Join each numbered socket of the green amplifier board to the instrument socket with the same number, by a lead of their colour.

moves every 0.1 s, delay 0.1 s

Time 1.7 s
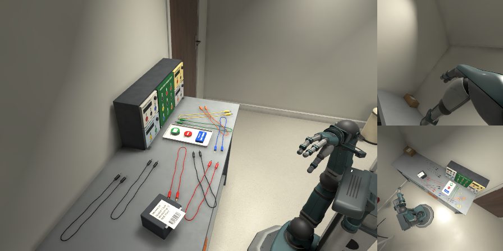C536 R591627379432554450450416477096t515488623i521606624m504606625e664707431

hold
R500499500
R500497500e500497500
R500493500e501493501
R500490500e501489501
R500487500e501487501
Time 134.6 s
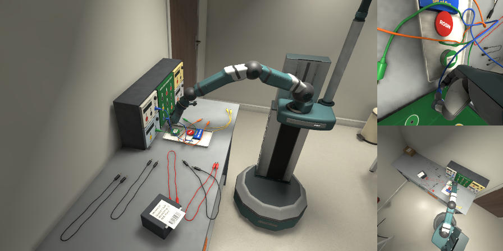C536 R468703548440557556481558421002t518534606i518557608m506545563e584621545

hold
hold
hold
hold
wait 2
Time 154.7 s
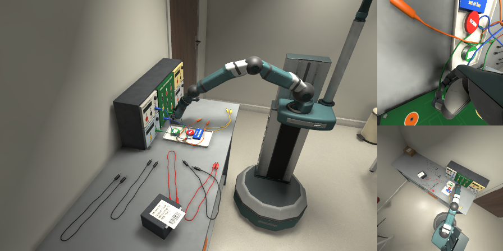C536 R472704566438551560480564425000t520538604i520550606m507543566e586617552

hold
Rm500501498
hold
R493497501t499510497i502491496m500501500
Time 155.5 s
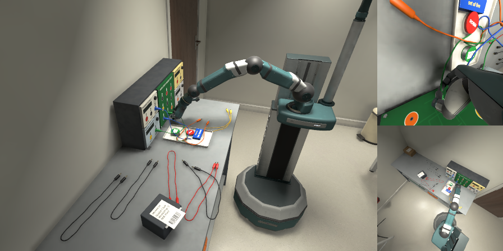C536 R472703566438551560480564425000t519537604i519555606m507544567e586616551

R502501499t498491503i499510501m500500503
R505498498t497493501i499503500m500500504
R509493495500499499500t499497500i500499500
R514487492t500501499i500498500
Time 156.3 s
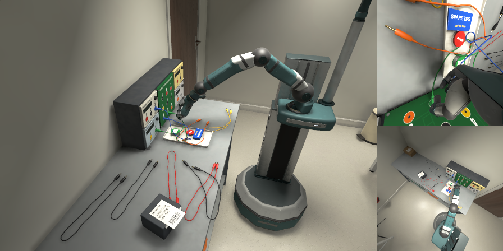C536 R483695561437551558481563424011t517528606i517565608m507543575e593604550

R543477481489511504500
R543480480486513505500
R538484482486512506500
R530488485488510505500
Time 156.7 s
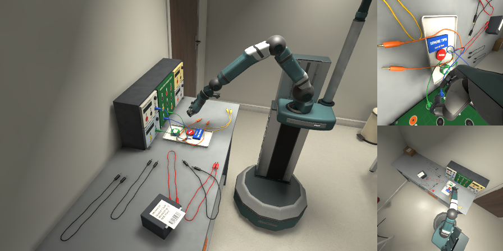C536 R502686552442556559464547419011t517528606i517566608m507543575e608588547

R522491489490508503500
R514494493494505501500
R506497496497502500500
hold
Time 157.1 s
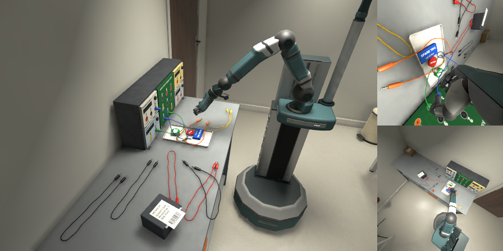C536 R511683548445561557454535418011t517528606i517566608m507543575e618582546

R500500500
hold
B501500500
B506500500
B514500500
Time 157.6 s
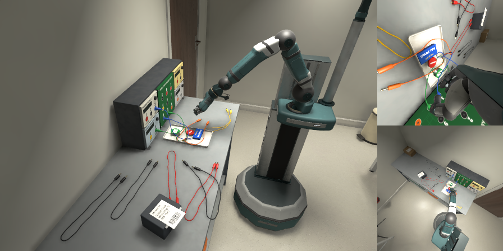C536 R511683548445561557454535418011t517528606i517566608m507543575e618582546

B522500500
B530500500
B538500500
B545500499
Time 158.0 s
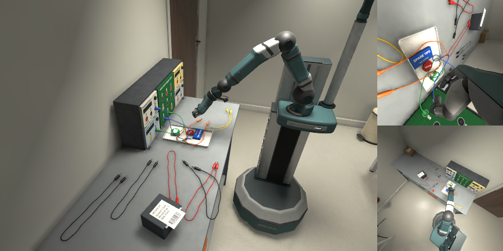C536 R508682539445561557454535418011t517528606i517566608m507543575e615582537

B551500499
B556500499
B560500499
B564500499
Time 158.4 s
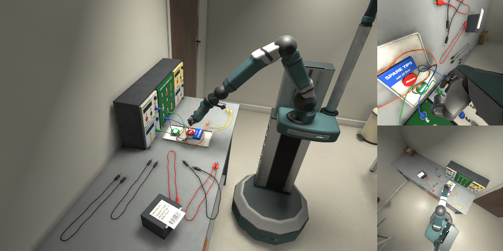C536 R502683519445561557454535418011t517528606i517566608m507543575e609582516

B567500500
B569500500
B569500499
B570500499
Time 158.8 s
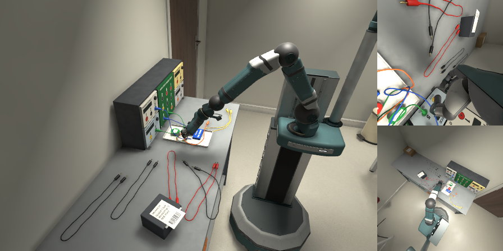C536 R493683491445561557454535418011t517528606i517566608m507543575e600582488

B569500499
B567500499
B563500499
B560500499
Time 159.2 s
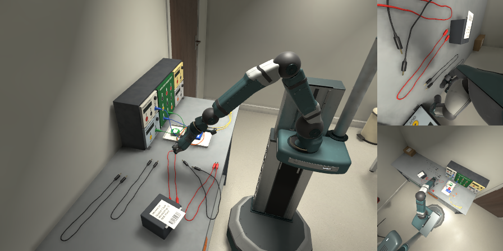C536 R484683462446561557454535419011t517528606i517566608m507543575e591582460

B555500499
B549500499
B542500500
B535500500
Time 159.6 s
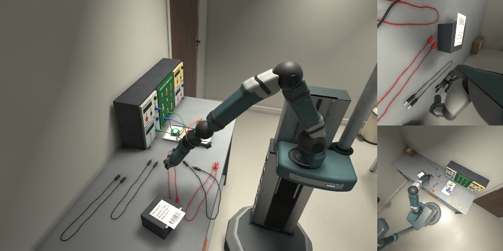C536 R476683439446561557453535419011t517528606i517566608m507543575e584582436

B529500500
B521500500
B512500500
B504500499
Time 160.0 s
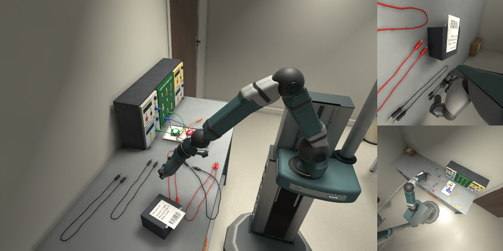C536 R472683427446561558453535419011t517528606i517566608m507543575e580582424

B500500494
B500500486
B500500476
R499500500 B500500467
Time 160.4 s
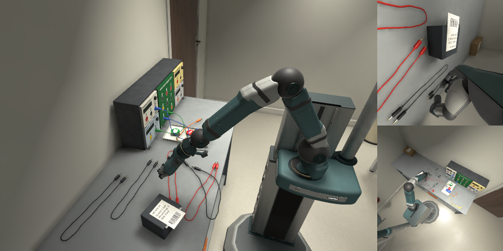C536 R472682429447561558452535420011t517528606i517566608m507543575e579582424

B500500458
R500500501 B500500451
B500500444
R501500501 B500500437
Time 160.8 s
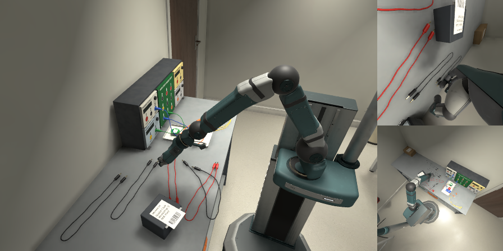C536 R472683449454561565442535426011t517528606i517566608m507543575e578582430

B500500432
R500500500500500500500 B500500427
R500500500 B500500424
B500500422
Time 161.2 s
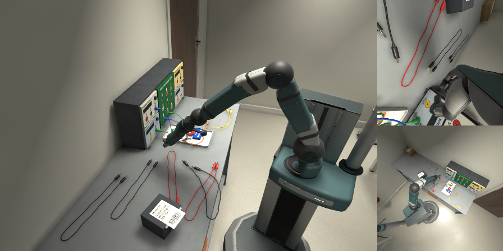C536 R477683481469561573428535440011t517528606i517566608m507543575e577582441

B500500420
B500500419
B500500420
B500500422
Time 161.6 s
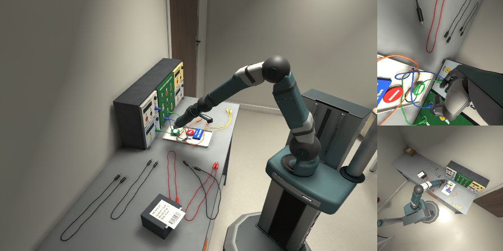C536 R492683516487561578416535459011t517528606i517566608m507543575e579582453

B500500426
B500500431
B500500435
B500500441
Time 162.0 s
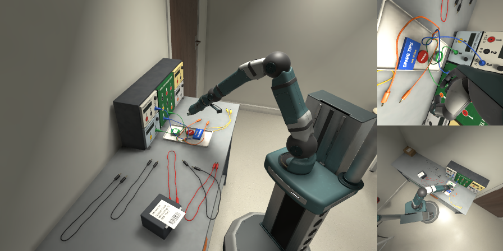C536 R513683545505561579409535479011t517528606i517566608m507543575e583582464

B500500448
B500500457
R500500500 B500500464
R499500500 B500500473
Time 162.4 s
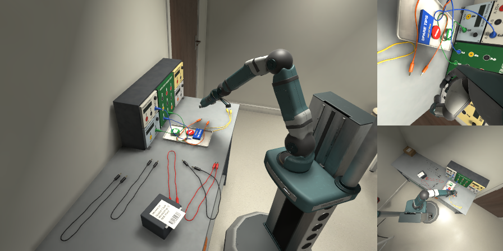C536 R532683562518561577407535494011t517528606i517566608m507543575e588582471

B500500482
R499500499 B500500492
hold
hold
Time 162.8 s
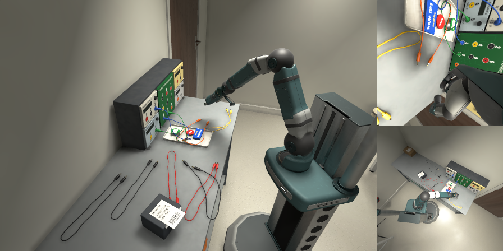C536 R539683568522561576406535499011t517528606i517566608m507543575e590582473

hold
R497506495499502503500
R493514490499504507500
R489523483498507511500
